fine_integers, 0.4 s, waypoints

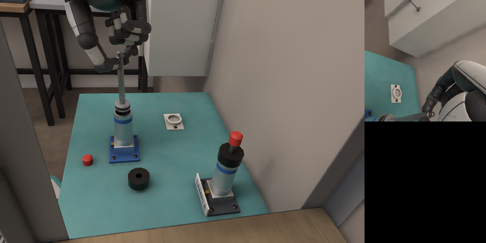R 587 -126 222, 34 -13 -93, 50 87 7, 0, tips 24 51 154, 26 79 156, 9 64 89, -15 60 79, -31 59 72. Camera 663 -579 450, 8 79 -61, 99 -2 11
58685,-12612,22206,7298,26716,-442,0,2445,5083,15423,2597,7880,15649,936,6398,8892,-1452,6018,7940,-3129,5934,7222

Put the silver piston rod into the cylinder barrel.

58668,-12703,21393,7301,26726,-451,0,2532,5699,15186,2702,7198,15308,937,6402,8885,-1486,6063,7905,-3068,5925,7216
